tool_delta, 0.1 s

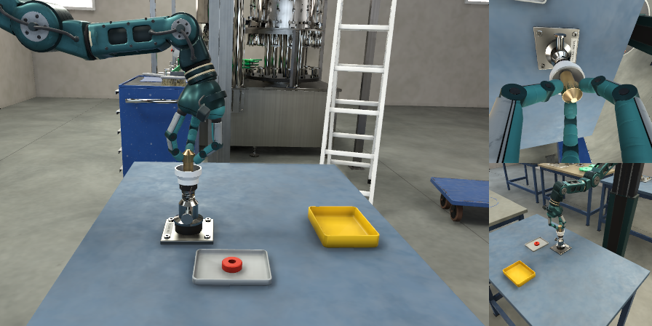R -107 235 843, -23 97 10, -89 -25 37, 26, tips 0 -20 150, 19 11 151, -19 11 151. Base. Camera 416, 1 28 96, 100 -3 0

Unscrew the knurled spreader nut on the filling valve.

R500501500500489544514t500489501i508504500m492505500 B500500500
